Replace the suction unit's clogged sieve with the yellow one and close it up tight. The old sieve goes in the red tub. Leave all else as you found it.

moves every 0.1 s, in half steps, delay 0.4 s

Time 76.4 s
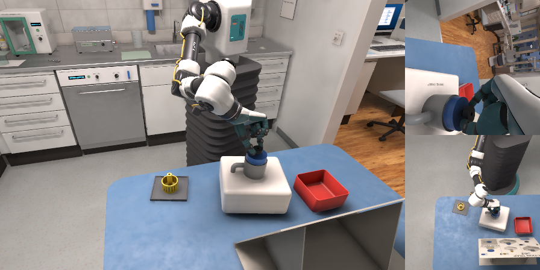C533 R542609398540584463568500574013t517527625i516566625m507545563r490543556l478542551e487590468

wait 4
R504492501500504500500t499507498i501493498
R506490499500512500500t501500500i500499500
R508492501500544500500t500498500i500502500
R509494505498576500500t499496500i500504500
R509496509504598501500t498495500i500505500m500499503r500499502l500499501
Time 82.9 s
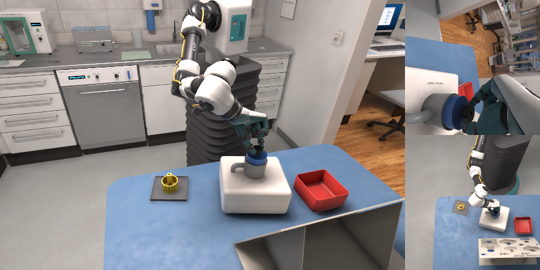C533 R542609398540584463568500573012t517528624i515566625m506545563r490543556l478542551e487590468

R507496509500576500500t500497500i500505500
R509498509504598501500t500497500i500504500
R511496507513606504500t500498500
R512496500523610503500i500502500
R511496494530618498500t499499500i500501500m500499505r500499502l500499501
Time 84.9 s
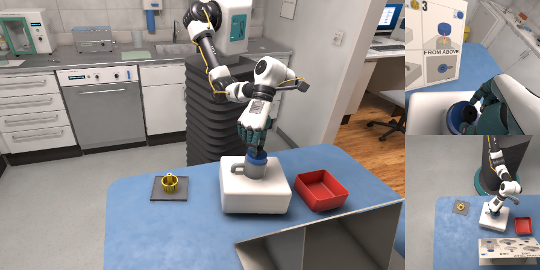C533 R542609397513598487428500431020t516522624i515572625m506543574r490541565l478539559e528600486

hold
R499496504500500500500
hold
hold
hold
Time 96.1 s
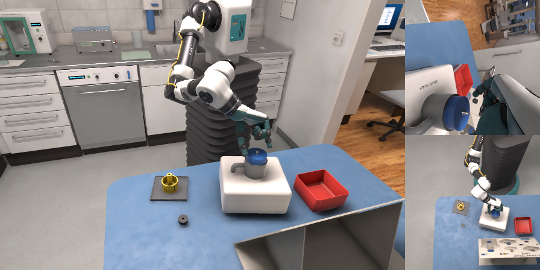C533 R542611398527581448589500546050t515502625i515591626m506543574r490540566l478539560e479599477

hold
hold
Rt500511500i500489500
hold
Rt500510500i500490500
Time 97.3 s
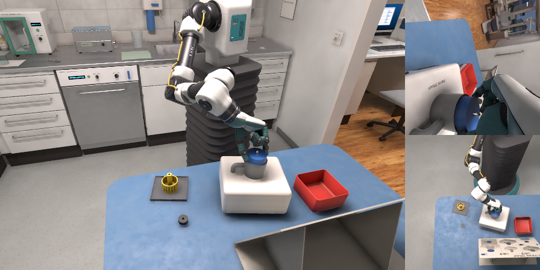C533 R542616398527581448589500546036t515511625i515582626m506543572r490540564l479539558e479600478

R501452504m500500497r500500497l500500498
R502450504m500500497l500500498
R509450507498494500500
R522454515500488500500m500500497r500501498l500501498
R544476529500484500500
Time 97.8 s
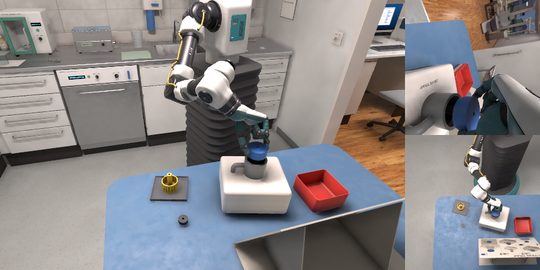C533 R542608398527581448589500546035t515512624i515581625m506543568r490540560l479539555e479597476

R568512544500482500500
R586544553500482500500m500501499r499501499l500501499
R590558559500484500500
R588560557500486500500
R584560560500488500500m500501499r500501499l500501499
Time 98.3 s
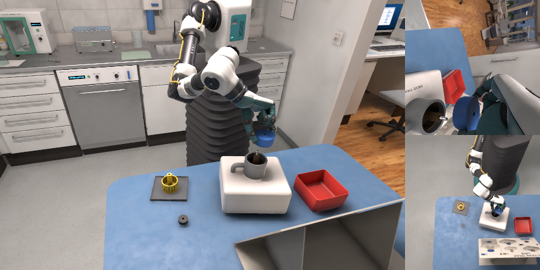C533 R549601402532581451584500554035t515512624i515581625m506543564r490541557l479540552e486597474

R583560562500490500500
R583560564500494500500
R581562566500496500500
R579564566
R572572559500498500500
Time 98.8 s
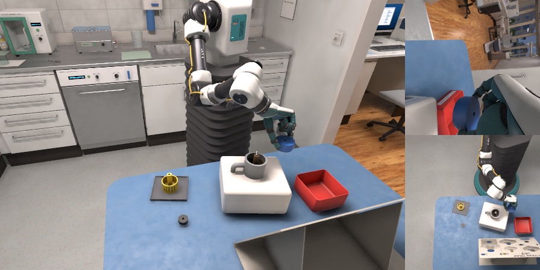C533 R569615415537581455578500563036t515512624i515581625m506545563r490542556l478542551e501605482

R559582549500496500500
R539590533
R518584518
R503566506
R501546504
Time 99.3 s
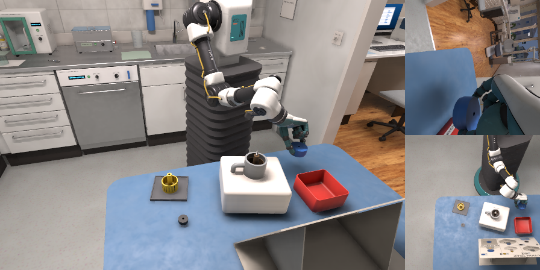C533 R588632429538581456576500565036t515512624i515581625m506545562r490542556l478542551e519612498

R500528502
R501520504
R501512504
hold
R500498502
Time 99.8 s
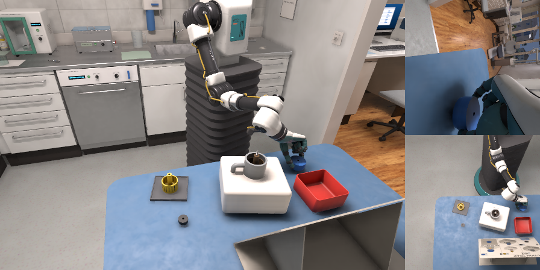C533 R591650432539581457575500566036t515512624i515581625m506545562r490542556l478542551e521614504

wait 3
Rt500511499i501489499r500501500
Rt500504500i500496500
Rt500499500i500501500r500499500
Rt500497500i500503500r500499500
Rt500495500i500505500
hold
Ri500502500m500499503r500499502l500499502
Rt500499500m500498507r500499506l500499503
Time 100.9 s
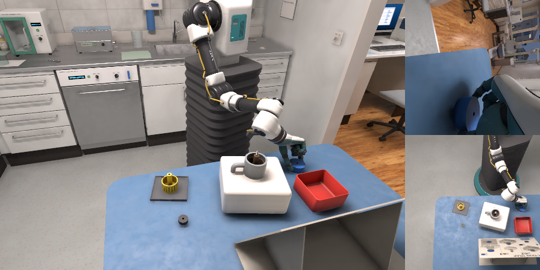C533 R591652432539581457575500566038t515511624i515583625m506545562r490542556l478542551e521614505

Rm500498508l501498506
Rm500499507l501499504
R500494502m500501505r500500502l500500503
R500478502m500501503r500500502l500500502
R500458502r500500502
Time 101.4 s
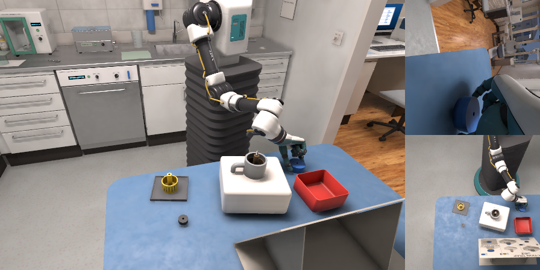C533 R591652432539581457575500566043t515506624i515587626m506543569r490541561l478540554e521614505

R494436499498508500500m500500501r500500502
R483420496498514500500r500500502l500500501
R462410487498522500500
R442408475498526500500
R429412469498528500500r500500501
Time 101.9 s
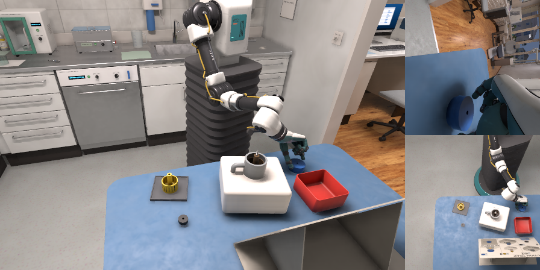C533 R591646432538581456576500565044t515506624i515587626m506544574r490541564l478540558e521614505

R427412465498528498500l501499501
R424416461498528498500
R424422457500528500500
R423428451500530500500
R420434444498532500500
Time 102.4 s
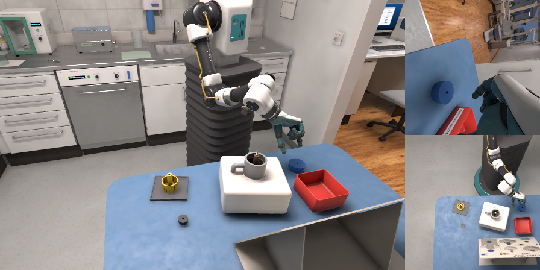C533 R577625425528580447588501548044t515506624i515587626m506544574r490540566l478540559e513615502

R421446436498534498500
R423456431498534500500
R426470431496534501500
R435482438496532501500
R456502457498526500500
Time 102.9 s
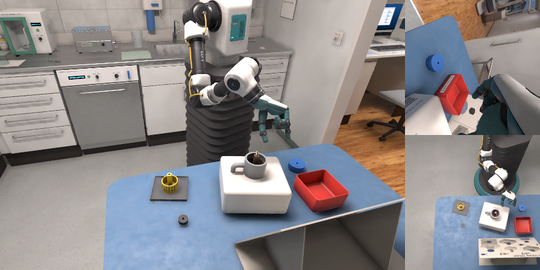C533 R557609412514580441597500524044t515506624i515587626m506544574r490540566l479539560e497611490

R477514477498520500500
R493514493
R498504500
hold
hold
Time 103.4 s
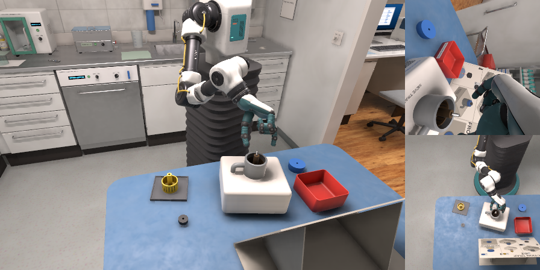C533 R543606399501579439600500501044t515506624i515587626m506544574r490540566l479539560e488607485

hold
R501502504t500505500i500495500
R502508504t500511500i500489500
R502512504t500511500i500489500
R500512502t500510500i500488500
R500512502t500509500
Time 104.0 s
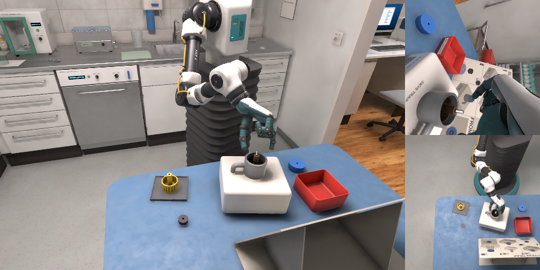C533 R542607398499579438600500498044t515506624i515586626m506544574r490540566l479539560e488608486

R500512502t500509500i500494500
R502510504t501500500
R501508504t501504499i501491498m500500499r500500499l500500499
R501508504t500501499i500497499m500500501r500499500l500501500
R500508502t501508499i501493499m500500499r500500499l500500499
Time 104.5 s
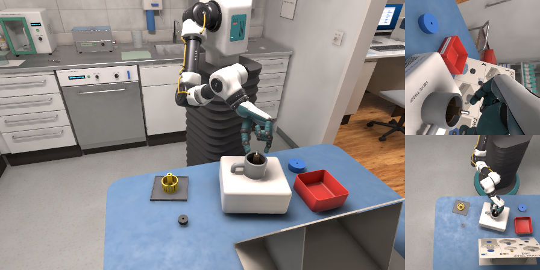C533 R542611398499579438600500498022t515520624i515571626m506544574r490540566l479539560e488609487

R500508502t500500501i500501500m500500501r500500501l500500501
R502508502t500505499i500496499m500500499r500500499l500500499
R501510504t499499501i499504501m500500501r500500501l500500501
R502508504
hold
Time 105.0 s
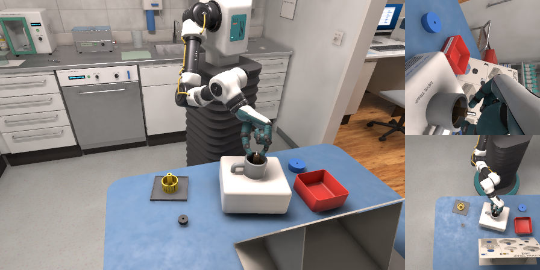C533 R542614398499579438600500498013t515526624i516564625m506543574r490540566l479539559e488610489

R502498502
R500496502
Rr500500499
hold
Rt500507500i500495500
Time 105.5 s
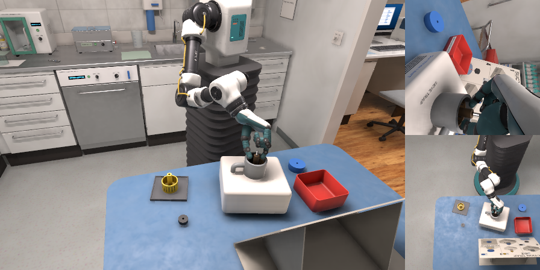C533 R543617398499579438600500498013t515527625i515567625m506544574r490540567l478539560e488611490

hold
Rt500507500i500494500
Rt500506500i501494500
Rt500502500i500498500
Rt501506498i501494498m500500499l501500499
Rt501511496i501490496m500500497r500500497l501500497
Rt501514495i502487495
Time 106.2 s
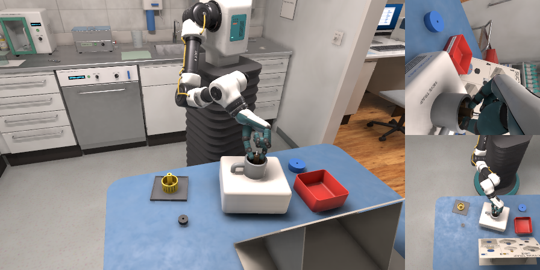C533 R542616398499579438600500498005t515533625i515562626m506544574r490540566l478539560e488611490

R500488502m500500497r500500497l501500497
R501472504t502514495i502488496m500500497r500500497l501500497
R502454504m500500497r500500497
R502446504m500500497r500500497l500500498
R500442502m500500497r500500497l500500498
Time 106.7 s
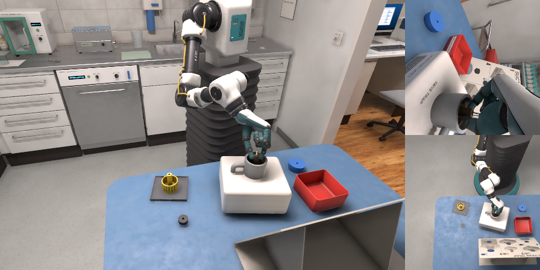C533 R542616398499579438600500498002t515534625i516560625m507544572r490540564l479539558e488611490

R500440502
R501442504500502500500m500500497r500501498l500501498
R502440504
R508442503500498500500m500500497
R524448501500494500500r499501499l500501499
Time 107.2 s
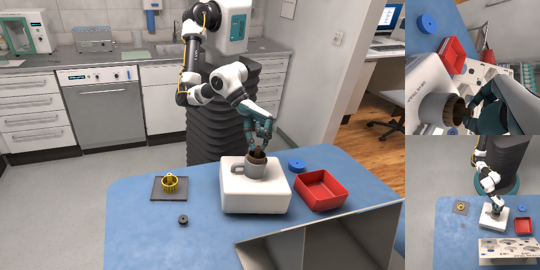C533 R543607398499579438600500498002t515535624i516560625m507544568r491540559l479539554e488608486

R552466499500492500500
R587490499500490500500m500501499r499501499
R611512500500488500500
R621528500500486500500
R615540503498488500500r500502499l500501499
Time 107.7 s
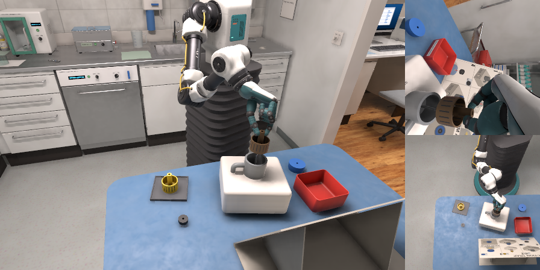C533 R544594398500579438600500499002t515535624i516560625m507544564r490541557l479541552e492604480

R610552508498488500500
R602562511498488500500
R594570512500488500500
R588576513500488500500
R576578514500490498500
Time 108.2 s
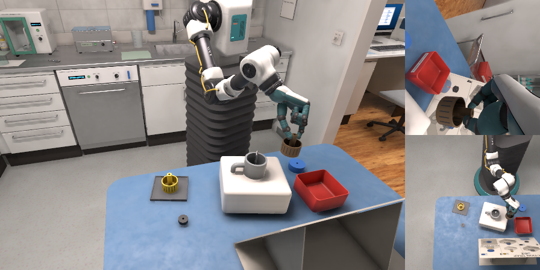C533 R569598397506579439600500509002t515535624i516560625m507545563r490542556l478541551e518601482

R556566511498492498500
R531554508498494498500
R515534504
R504516503500498500500
hold
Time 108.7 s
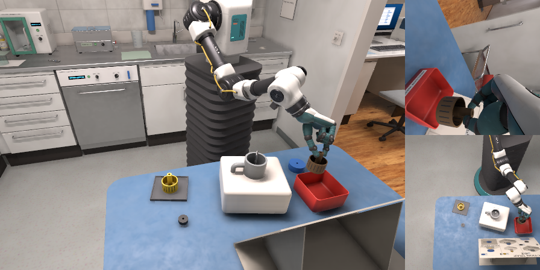C533 R594617400512579440598500520002t515535624i516560625m507545563r490543556l478542551e533600490

hold
R502514502t504514496
R504536499
R504558499
R502564502
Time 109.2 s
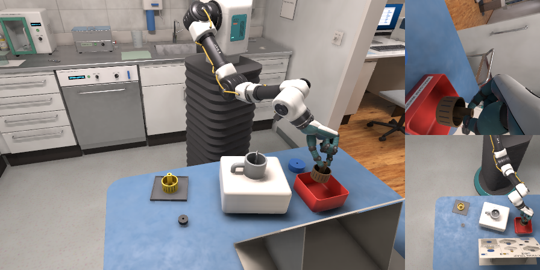C533 R597624400514579440598500522002t515535624i516560625m507545563r490543556l478542551e533600490

R501558504
R500544502
R500530502t501514495
R501520504
R501508504
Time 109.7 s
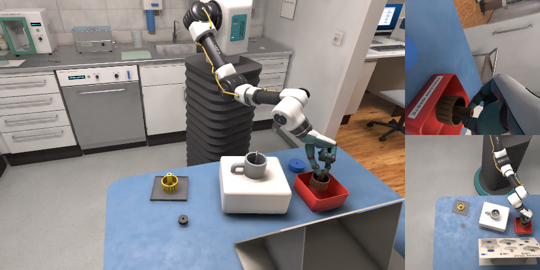C533 R598634399513579440598500522003t516535625i516560625m507545563r490543556l478542551e533601491

hold
hold
Rt501510497i501491497
Rt500504499i500497499
Rt500499500i500501500
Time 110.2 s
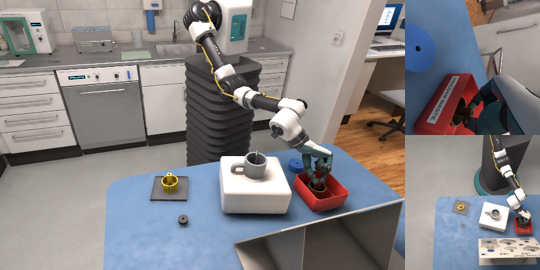C533 R597642399513579440598500522002t516535624i516560625m507545563r490543556l478542551e532601491

Rt500497500i500503500
Rt501495500i500505500
Rt500490500i499509500m500498503r500498504l500498504
Rt500492500i500506500m500498505l500499503
Ri500503500m499499509r500498507l501498506
Rt500499500m499500506r500500504l500499502
Rm500501505r500500504l501498503
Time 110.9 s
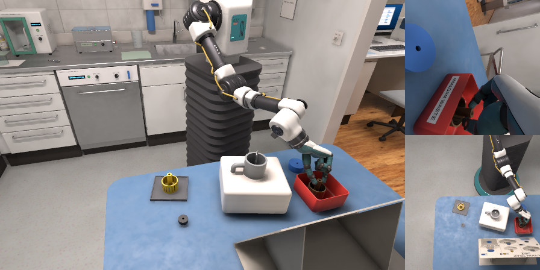C533 R597642399514579440598500522011t516529625i515566625m507544564r490543556l478542551e532601491

Rm500500502r500500502l501499503
Rm500500502r500500502
R500492502m500500502r500500502
R500478502l500500501
R500458502r500499501
R501432504502496502500
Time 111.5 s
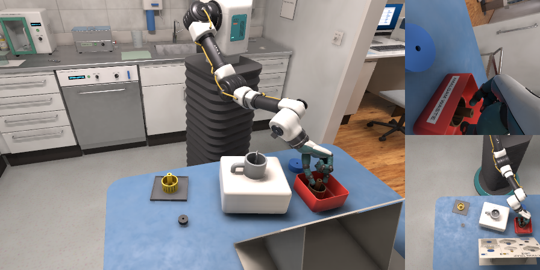C533 R597642399514579440598500522017t515524625i515569625m506543573r490541564l479539558e532601491

R499412504506492503500
R492394501511488505500
R478390505513486506500
R449400511515484508500
R418422519517482508500
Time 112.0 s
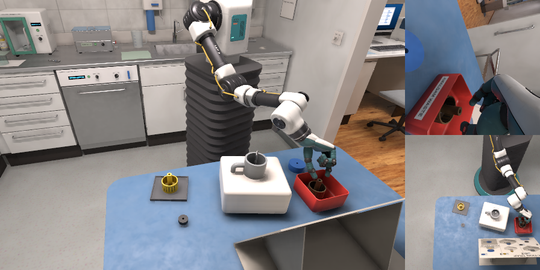C533 R597633399514579441597500524017t515524625i515569625m506543574r490540566l479539559e532601491

R394446522517482508500
R386464525515484508500
R385480527515484506500
R383488527515486506500
R380494526515486506500
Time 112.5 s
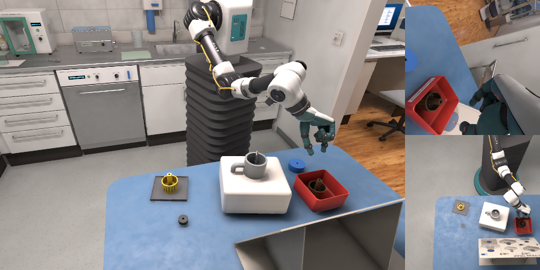C533 R583610402517587453593502537017t515524625i515569625m506543574r490540566l479539559e525596480

R380498524515488506500
R380502520513490506500
R379504516513492506500
R380508511513494506500
R380510508513496506500
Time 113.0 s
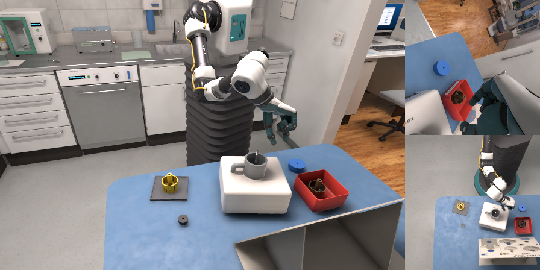C533 R558608408517592464588502547017t515524625i515569625m506543574r490540566l479539559e506598475

R381516501513498504500
R383518497513502504500
R384524493511504505500
R384526491511506505500
R387530486511508505500
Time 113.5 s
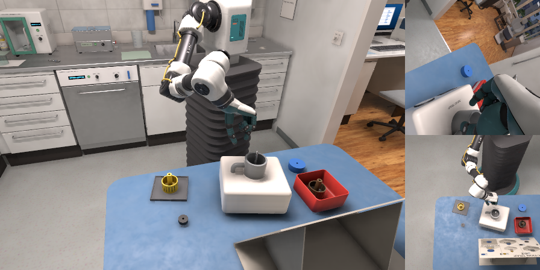C533 R528610411514596474585502552017t515524625i515569625m506543574r490540566l479539559e475594474

R389534484511508505500
R393540482509510505500
R397546483509510507500
R411552485509510507500
R430554489509508505500
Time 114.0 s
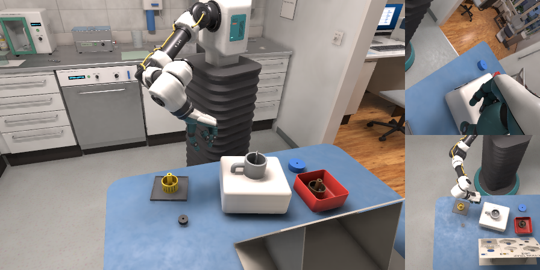C533 R500617408510598483588500548017t515524625i515569625m506543574r490540566l479539559e454583476

R457550495506506503500
R480538501504504503500
R497522504
hold
hold
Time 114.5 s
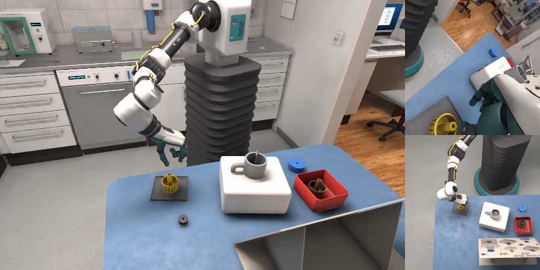C533 R477631404505599490591499541017t515524625i515569625m506543574r490540566l479539559e453581475

hold
R495510495
R492524487
R494532489
R499530496
R502518504
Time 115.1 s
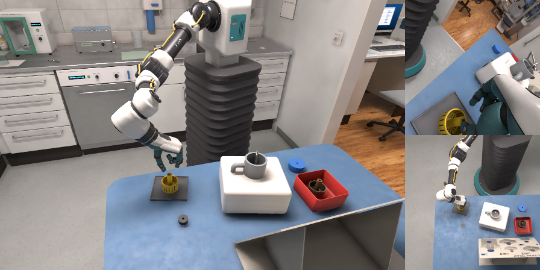C533 R476634404504600491592500540017t515524625i515569625m506543574r490540566l479539559e455582474

R503506506
hold
hold
hold
Rt500506500i500496500
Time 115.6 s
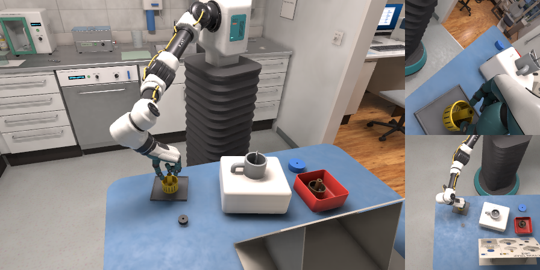C533 R475642402504600492592500540017t515524625i515569625m506543574r490540566l479539559e462583471

hold
Rt500506500i500496500
Rt500505500i500496500
Rt500504500i500496500
Rt500505500i500496500
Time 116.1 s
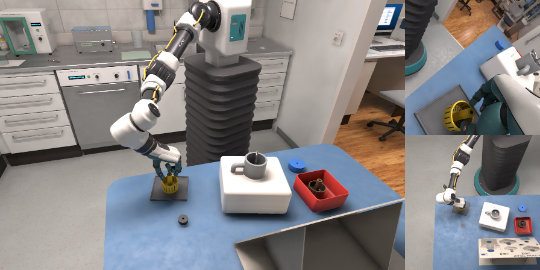C533 R475642402504600492592500540012t515528625i515567625m506543574r490540566l479539559e462583471

Rt500505500i500495500
Rt499505500i500495500
Rt500503499i500497499
Rt501507497i501494497m500500498r500500499l500501499
Rt502512495i502490496m500500497r500500497l501500497
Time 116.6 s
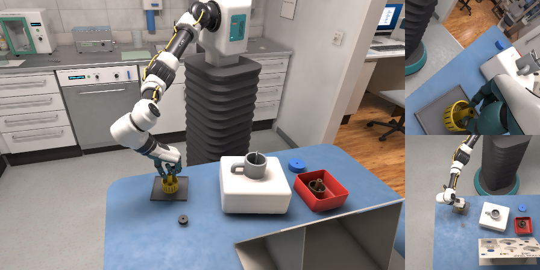C533 R475641402504600492592500540003t515534625i516562626m506543574r490540566l479539559e462583471

Rt501512496l501501497
R502486504i502490497m500500497r500500497
R506472503500502500500m500500497r500500497l501500498
R522454497500508500500m500500497l500500498
R547442488500514500500m500500497r500500497l500500498
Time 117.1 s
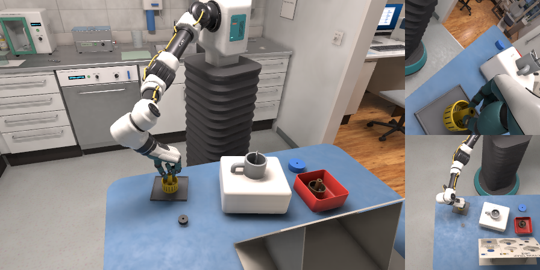C533 R475642402504600492592500540001t515536624i516561625m507543572r490540564l479539557e462583471

R572432477500520500500
R589424470500524500500m500500497r500501497l500501498
R599420467500526500500
R601418469500526500500t502510497m500500497r500501498l500501498
R602418475500526500500
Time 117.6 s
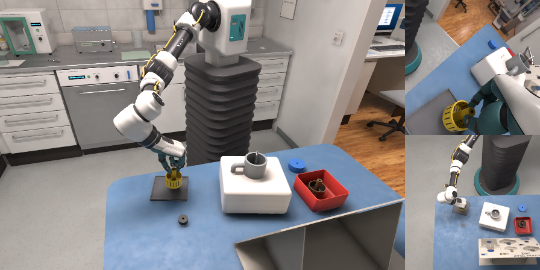C533 R482632399503600491594500533001t515536624i516561625m507544568r490540560l479540554e461582471

R599420483498528500500m500501498r500501499l500501499
R602418493498528500500
R601420503498528500500
R605420515500530498500m500501499r499501499
R606424523500530500500
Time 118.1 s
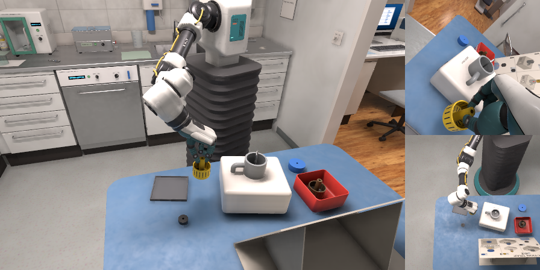C533 R506613392501600491599500511001t516536624i516561625m507544564r490541557l478541552e472583466

R603432529500532500500
R599446530500532500500
R578472524500530500500
R550502516500524500500
R523516509498516500500
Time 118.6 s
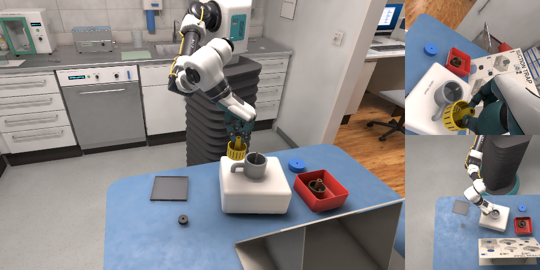C533 R531595394498600491599500486002t516536624i516561625m507545563r490542556l478542551e489585465

R507514505
R501502504
hold
hold
R499500504498500496500
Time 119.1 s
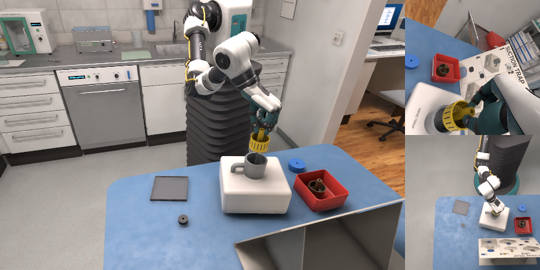C533 R543594397497600491595500469002t516536624i516561625m507546563r490542556l478542551e499590468

R497506504495500495500
R495508505
R499504504
R500500502500500498500
R502502504
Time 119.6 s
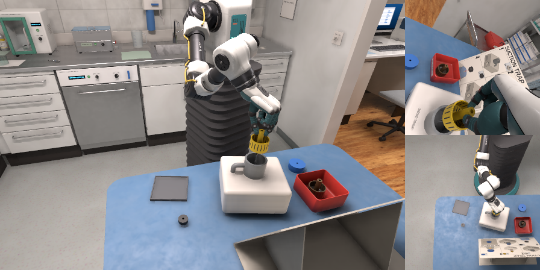C533 R542595397499599490595498469002t516536624i516561625m507546563r490542556l478542551e496591469

R502502504
R501502504
hold
hold
hold
